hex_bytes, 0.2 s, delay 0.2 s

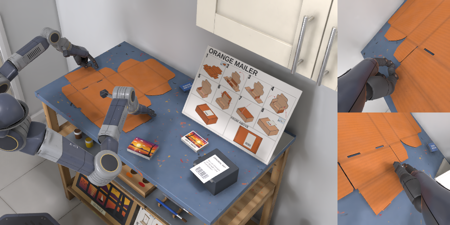R -138 1248 1275, -7 98 -16, 43 17 89, 30, tips 55 104 75, 27 144 97, 4 154 102, -18 146 97, -40 120 88. L -395 1247 1652, 0 100 0, -87 0 -50, 0, tips 33 -78 94, 29 -110 122, 6 -40 64, -10 -37 59, -22 -38 54. Base. Camera 2039, 0 68 74, 100 0 0

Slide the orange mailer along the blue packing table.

83E76581B800800800AFA80080080080080080080080080080080080080080080082B8FE801800800800FFF800800800800800800800800800800800800800800800800800800
